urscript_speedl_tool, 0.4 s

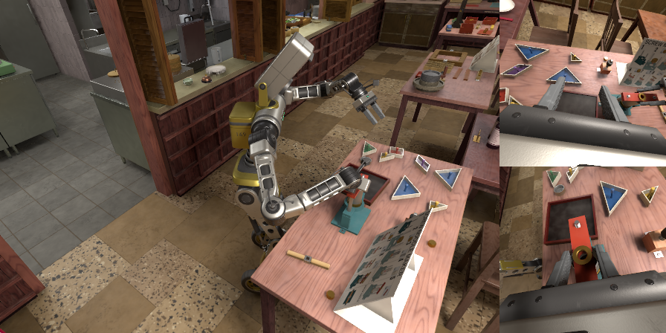R 400 808 922, 44 68 59, 80 1 -60, 42. L 529 640 1160, 54 64 -55, -71 -1 -70, 60. Base. Camera 1009, -4 60 80, 100 6 0

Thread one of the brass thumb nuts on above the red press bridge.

speedl(in_tool([0.013, 0.003, -0.071, 0.04, -0.03, -0.02]), a=5) # right
rq_move(139) # right
speedl(in_tool([0.000, 0.000, 0.000, 0.00, 0.00, 0.00]), a=5) # left
rq_move(116) # left
set_base([0.000, 0.000, 0.000])
